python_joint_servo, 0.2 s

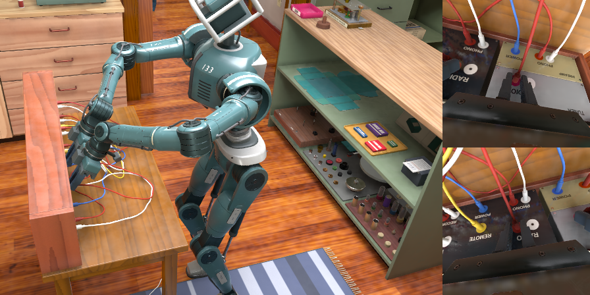R joints 91 -4 -101 66 62 -69 78, 599 84 1010, 56 1 -83, -1 100 1, 18. L joints 101 43 -114 97 -116 54 -115, 600 217 1015, 57 -1 -82, 1 100 0, 18. Torso joints 456. Base. Camera 617 1392 1979, -32 -75 -58, -94 34 7
right.servo_j([1.587, -0.071, -1.771, 1.147, 1.076, -1.209, 1.359])
right.gripper.move(0.018)
left.servo_j([1.771, 0.757, -1.991, 1.692, -2.028, 0.943, -2.006])
left.gripper.move(0.018)
torso.move(0.456)
base.move(0.000, 0.000, 0.000)

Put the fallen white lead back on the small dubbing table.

right.servo_j([1.602, -0.058, -1.763, 1.179, 1.079, -1.228, 1.369])
left.servo_j([1.788, 0.773, -1.986, 1.719, -2.022, 0.960, -2.005])
